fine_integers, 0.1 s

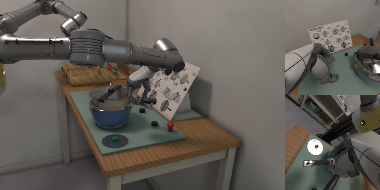R 633 -322 176, 15 22 -96, -96 27 -9, 16, tips 16 35 134, 26 68 135, 7 66 134, -11 45 61. L 553 66 239, -1 -42 -91, -100 0 0, 45, tips 14 -20 134, 25 -81 135, 7 -81 135, -11 -43 71. Base. Camera 220 -1248 560, 40 85 -34, 91 -41 4
63271,-32172,17573,-17488,22933,1165,1604,1602,3489,13366,2611,6803,13505,682,6623,13443,-1090,4514,6123,55331,6609,23884,19763,-19834,4311,4470,1362,-2019,13368,2528,-8126,13538,705,-8091,13525,-1069,-4334,7100,0,0,0

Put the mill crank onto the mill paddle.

62812,-31137,22237,-19135,21966,980,120,1877,6105,12348,2376,5456,13029,643,5434,12916,-1089,4617,6071,55305,6635,23898,19763,-19831,4318,4494,1325,-2004,13365,2525,-8130,13536,708,-8095,13521,-1062,-4347,7084,-1,1,-3
